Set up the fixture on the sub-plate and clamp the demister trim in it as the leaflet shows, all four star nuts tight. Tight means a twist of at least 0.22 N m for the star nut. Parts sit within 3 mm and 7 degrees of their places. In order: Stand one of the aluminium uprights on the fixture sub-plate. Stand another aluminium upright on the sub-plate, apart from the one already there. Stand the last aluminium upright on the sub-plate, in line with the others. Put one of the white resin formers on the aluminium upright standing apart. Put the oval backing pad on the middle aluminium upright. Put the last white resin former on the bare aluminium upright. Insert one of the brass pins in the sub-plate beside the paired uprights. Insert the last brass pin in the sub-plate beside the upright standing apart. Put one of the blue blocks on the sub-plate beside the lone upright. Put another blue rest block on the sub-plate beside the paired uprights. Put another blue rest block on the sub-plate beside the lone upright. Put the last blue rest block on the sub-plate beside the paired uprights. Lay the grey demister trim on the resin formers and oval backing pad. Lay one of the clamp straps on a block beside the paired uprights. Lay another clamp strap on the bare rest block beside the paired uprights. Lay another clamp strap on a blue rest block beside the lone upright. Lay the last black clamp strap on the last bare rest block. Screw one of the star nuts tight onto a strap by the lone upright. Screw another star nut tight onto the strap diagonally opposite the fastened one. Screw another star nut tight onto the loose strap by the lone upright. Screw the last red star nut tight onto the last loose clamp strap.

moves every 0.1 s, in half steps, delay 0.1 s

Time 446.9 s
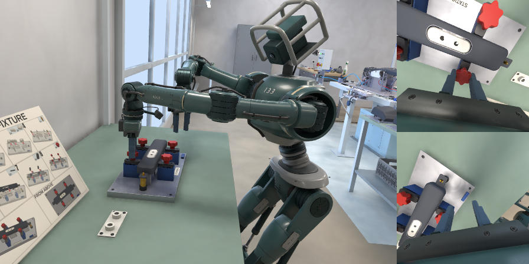C516 R488588555500600500572500569043e498528630 L451597499501600499506499400030e520543471

hold
L500498502500500500514
hold
hold
hold
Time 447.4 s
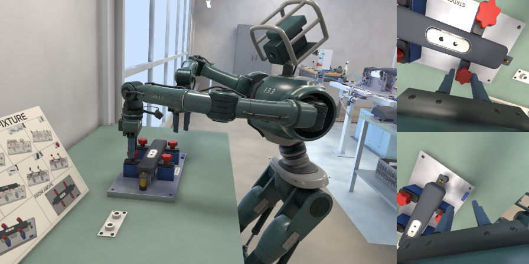C516 R488588555500600500572500569043e498528630 L451597499501600499504499400042e520543471

L502502499500490500500
L502502499500450500500
L500500498500408500500
L500500500500390500500e500496500
L500500500500386500500
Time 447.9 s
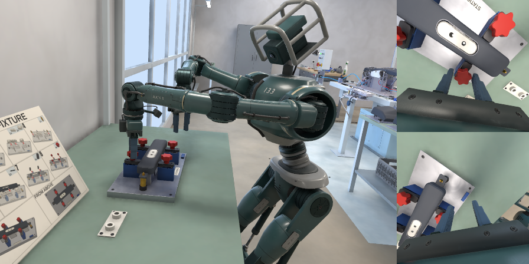C516 R488588555500600500572500569043e498528630 L451597499501600499540499408044e520543471

L500500500500386500500
L500500500500386500500e500494502
L500500500500388500500
L500500500500386500500
L500500500500384498500e501496502
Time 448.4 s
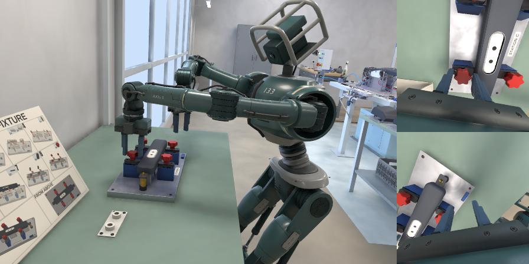C516 R488588555500600500572500569043e498528630 L451597499501600499600499492044e520542471

L500500500502384500500
L500500500500386500500
L500500500500386500500e500494502
L500500500500388500500
L500498500500388500500
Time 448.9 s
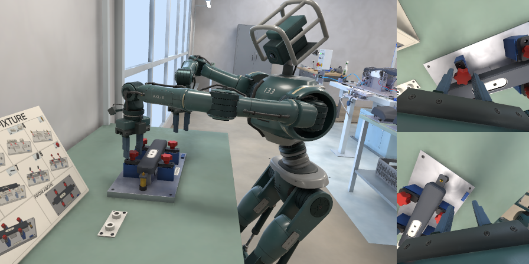C516 R488588555500600500572500569043e498528630 L451597499501600499552500585044e520541471

L500500500502386500500e500492500
L500500500502384500500
L500500500500386500500
L500500500500386498500e501494504
L500500500500386500500
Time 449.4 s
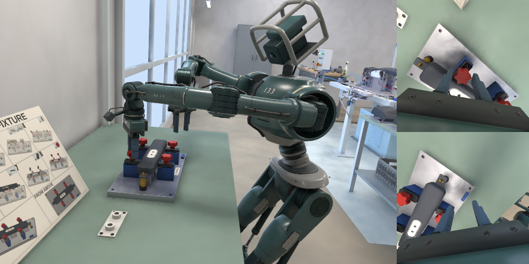C516 R488588555500600500572500569043e498528630 L451597499500600499449501586044e520540471

L500498500500386500500
L500500500500386500500
L500502500500388500500e501492502
L500500500500386500500
L500498500500394500460
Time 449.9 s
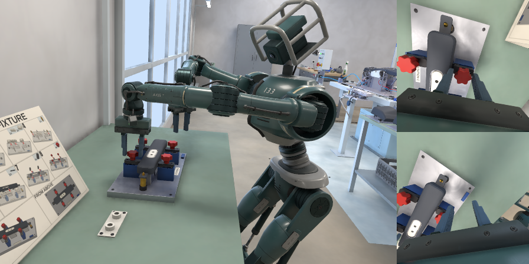C516 R488588555500600500572500569043e498528630 L451597499501600499400501495044e520538472

L500500500500436500460
L500502500500478500463
hold
L500500500500508500500
L500500500500548500500e502496499
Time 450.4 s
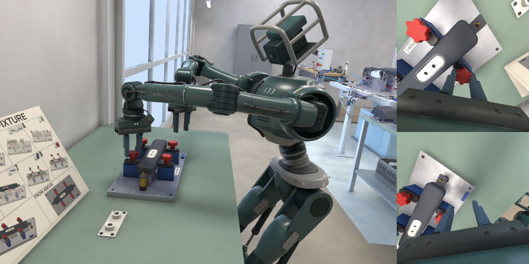C516 R488588555500600500572500569043e498528630 L451597499501600499416500446030e520538472

L500500500500592500500
L500500502500612500500
L500500502500612500500e503504497
L500500502502614500500
L500500500500616500500
